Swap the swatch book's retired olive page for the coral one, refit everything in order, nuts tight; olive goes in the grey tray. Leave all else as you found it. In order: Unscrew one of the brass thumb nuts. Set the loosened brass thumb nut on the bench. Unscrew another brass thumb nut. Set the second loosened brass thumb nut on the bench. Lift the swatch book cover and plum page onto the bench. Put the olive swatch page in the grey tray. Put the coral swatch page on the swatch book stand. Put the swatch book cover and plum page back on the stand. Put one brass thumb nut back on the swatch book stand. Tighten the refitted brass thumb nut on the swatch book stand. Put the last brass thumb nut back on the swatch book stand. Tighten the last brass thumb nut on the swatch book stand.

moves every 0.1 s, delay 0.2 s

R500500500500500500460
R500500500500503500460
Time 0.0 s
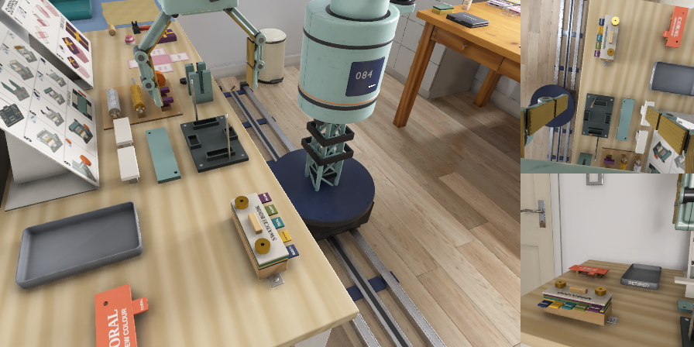C543 R476581397500600500408500461176e519401452

R500500499500508500460
R501500497500518500460
R503500495500529500460
R504500491500536500460
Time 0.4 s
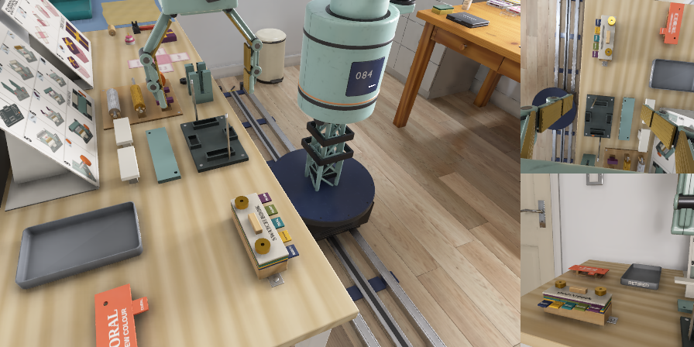C543 R476581396500600500404500473145e519401451

R506500487500539500460
R508500482500539500460
R510500479500539500460
R511500477500538500460
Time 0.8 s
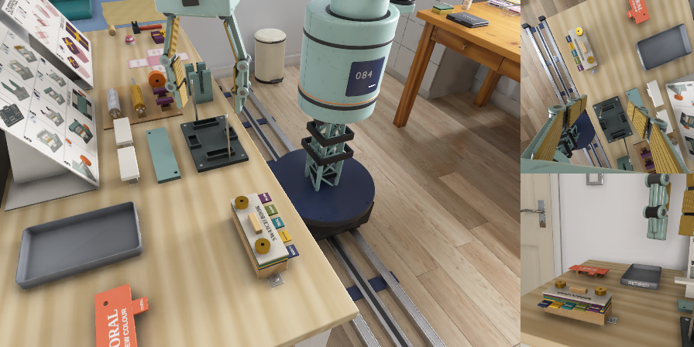C543 R479581391500600500404500527087e520402449

R511500476499538500461
R512501475499538500500
R512504475499538500500
R511510474499538500500
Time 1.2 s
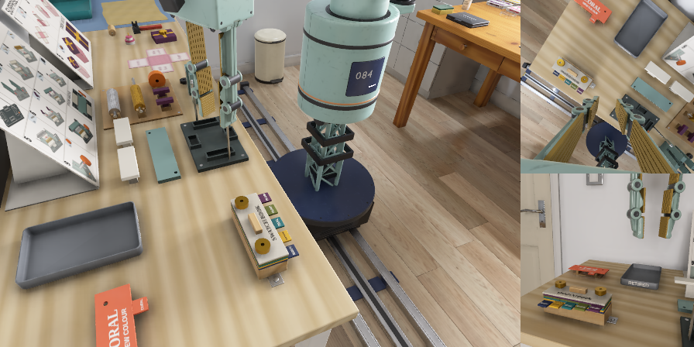C543 R484581382500600501433499574033e523404443

R512519475499538500500
R511528475499538500500
R511534476499538500500
R511536478498538500500
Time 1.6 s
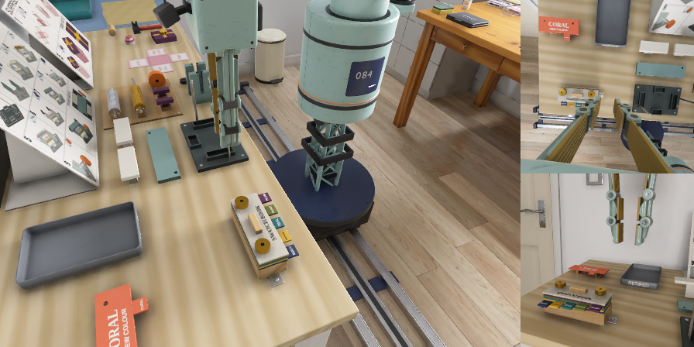C543 R488588371499600501481498598033e524411433

R510535480498539500500
R508532484498540500500
R505528487498539500500
R504523492498536500500
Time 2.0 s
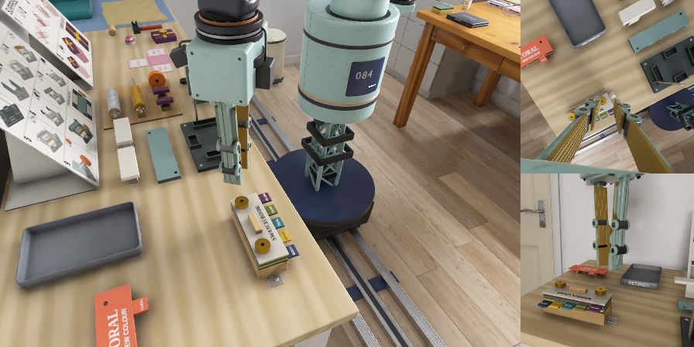C543 R493603363500600502537498593033e523421421

R502516496498527500500
R501510498499516500500
R500505499499507500500
hold
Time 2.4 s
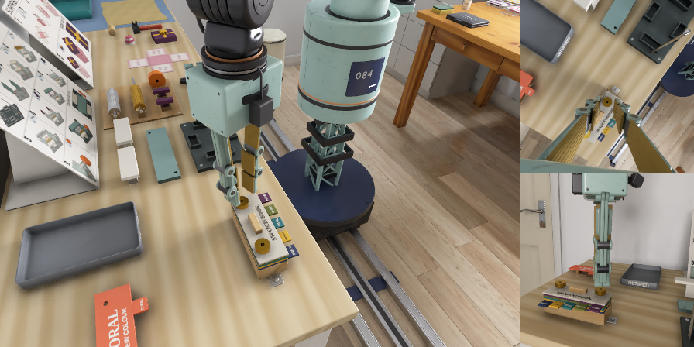C543 R494610361500600501570499571033e522426417

hold
R500501500
R500504500
R501508500
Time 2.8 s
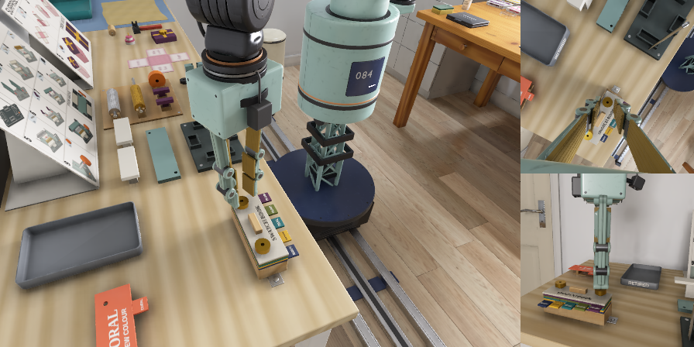C543 R494611360500600500571500570033e522426417

R501511500
R500513500
R500509500
R500505499
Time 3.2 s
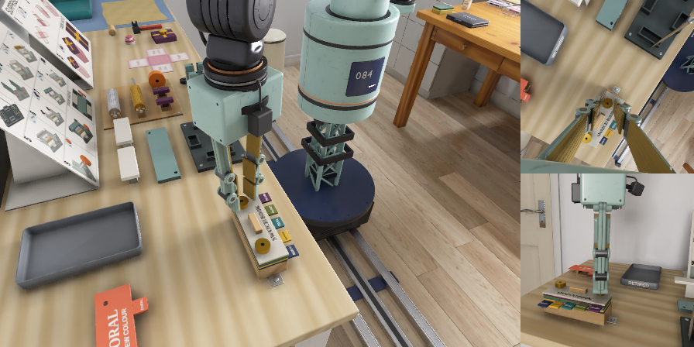C543 R494615360500600500571499570033e521429414

hold
hold
R500500501500500500482
hold
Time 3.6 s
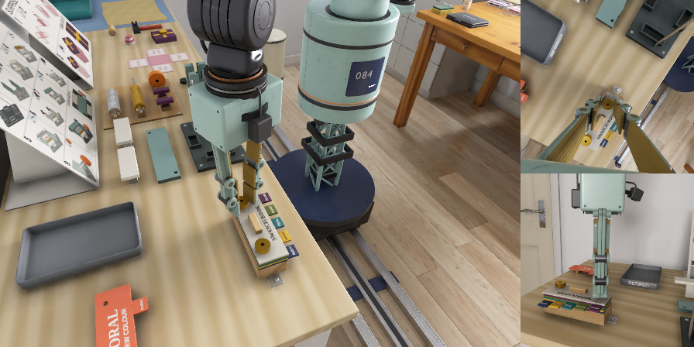C543 R494616360500600500571500570033e520430414

hold
hold
hold
hold
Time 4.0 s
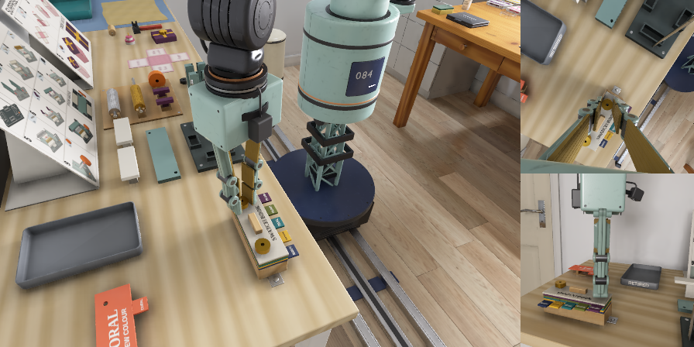C543 R494616360500600500571500570025e520430414

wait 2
R500500499500483500500
R500500499500466500500
R500500499500457500500
R499500499500457500500
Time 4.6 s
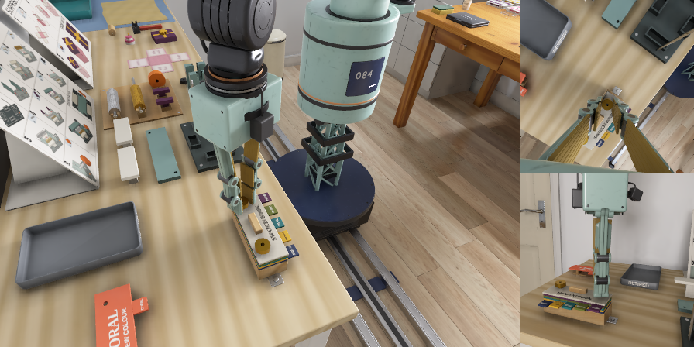C543 R494616360500600500554500584025e520430414

R499500499500457500500
R499500499500457500500
R499500499500457500500
R499500499500457500500
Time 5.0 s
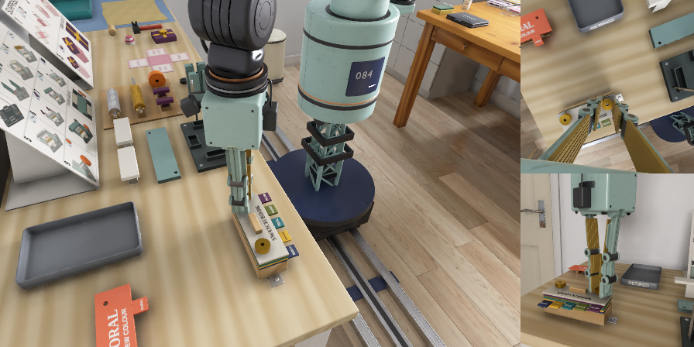C543 R494616361500600500495500600025e520430414

R499500499500458500500
R499500499500457500500
R499500499500457500500
R499500499500457500500
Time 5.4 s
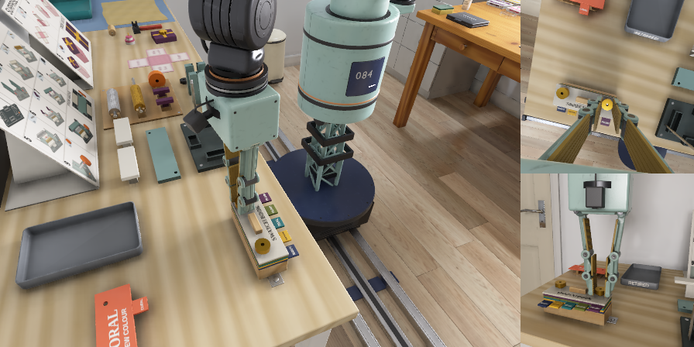C543 R494616361500600500439500579025e520430414

R500500498500457500500
R500500498500457500500
R500500498499457500500
R499500499499457500500
